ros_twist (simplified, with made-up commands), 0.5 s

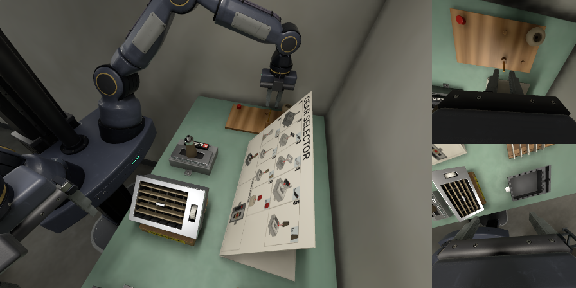R 380 -219 284, 0 0 -100, 0 -100 0, 110. L 541 444 137, 0 0 -100, 97 26 0, 22. Base. Camera 632 -181 592, -31 58 -75, 89 45 -2

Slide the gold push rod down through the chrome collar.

right_twist: {linear: {x: 0.000, y: 0.000, z: 0.000}, angular: {x: 0.00, y: 0.00, z: 0.00}}
right_gripper: {position: 0.110}
left_twist: {linear: {x: 0.001, y: 0.000, z: -0.051}, angular: {x: 0.00, y: 0.00, z: 0.00}}
left_gripper: {position: 0.022}
cmd_vel: {linear: {x: 0.000, y: 0.000}, angular: {z: 0.000}}
